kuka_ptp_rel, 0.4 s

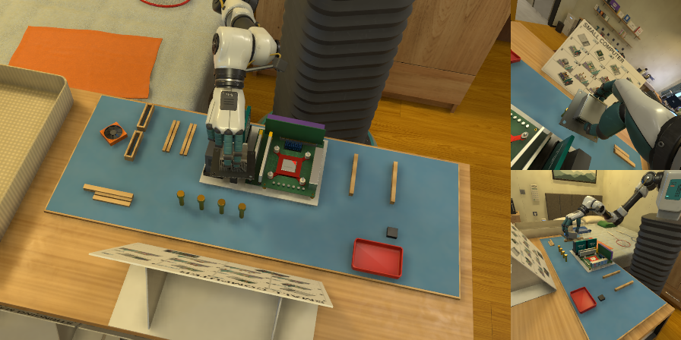R joints 15 30 101 17 -63 17, 556 -411 186, 27 -5 -96, 94 -18 28, 50, tips 15 13 124, 24 79 125, 6 79 125, -10 43 56, -22 42 51. Torso joints 454. Base. Camera 1211 -505 1113, -54 12 -83, 15 99 5

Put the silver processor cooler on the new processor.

PTP_REL {A1 2.29, A2 -15.62, A3 3.70, A4 -15.47, A5 -15.07, A6 0.34}
GRIP(35.7)
